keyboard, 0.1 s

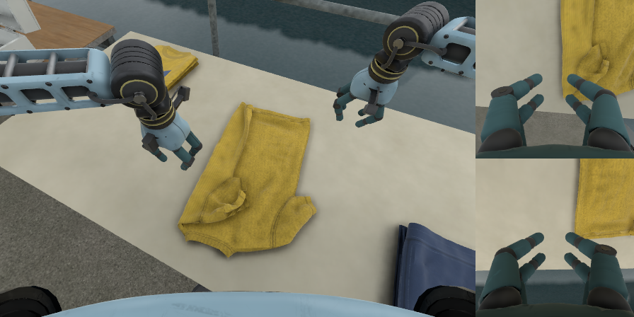R 284 415 398, 0 99 13, -92 -5 39, 31, tips 19 -23 131, 19 24 131, -19 23 131, -19 -23 131. L -135 413 275, 0 100 8, 92 4 -39, 36, tips 19 26 131, 19 -26 131, -19 -26 131, -19 26 131. Base. Head 0 57. Camera 574, 0 84 54, 100 0 0

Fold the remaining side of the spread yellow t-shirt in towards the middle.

R> x1 B 0 -9 1.3
